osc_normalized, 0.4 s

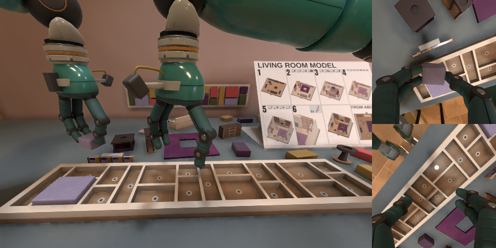R 416 -32 102, 2 2 -100, 76 65 2, 79, tips 0 -49 146, 12 48 147, -12 47 147. L 497 158 104, 1 -1 -100, -53 -85 0, 36, tips 0 26 146, 12 -27 146, -12 -27 146. Base. Camera 197 -14 229, 93 -14 -33, -15 -99 0

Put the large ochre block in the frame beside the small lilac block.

[-0.013, -0.678, 0.002, -0.010, 0.023, -0.579, -0.26, 0.000, 0.000, 0.000, 0.000, 0.000, 0.000, 0.000, 0.000, 0.000, -0.152, -0.674, -0.005, -0.004, 0.009, 0.331, 0.66, 0.000, 0.000, 0.000, 0.000, 0.000, 0.000, 0.000, 0.000, 0.000, 0.000, 0.000, 0.000]
